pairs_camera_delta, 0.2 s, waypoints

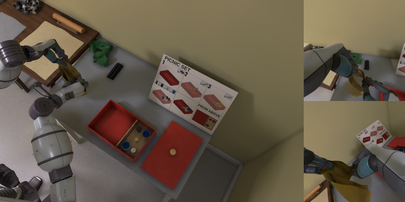R -362 -109 1190, -9 -52 85, 100 -8 5, 0, tips 21 47 154, 30 65 156, 6 64 154. L -406 -186 1132, 42 43 80, -4 89 -46, 0, tips 20 -48 154, 29 -65 156, 5 -59 154. Base. Camera 1287, 1 -45 -90

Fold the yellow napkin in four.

R: position x=-17 y=+14 z=-13 rotation rx=-5.9 ry=-2.7 rz=-6.6 thumb thumb_x=+1 thumb_y=+9 thumb_z=-2 index index_x=+0 index_y=-7 index_z=-2 middle middle_x=+0 middle_y=-1 middle_z=+0 | L: position x=-26 y=+14 z=-3 rotation rx=-3.0 ry=+2.4 rz=+2.7 grip=+1 thumb thumb_x=+5 thumb_y=-33 thumb_z=-14 index index_x=-1 index_y=+24 index_z=-11 middle middle_x=+2 middle_y=+8 middle_z=-5 | base forward=+0 left=+1 turn_left=+0.0
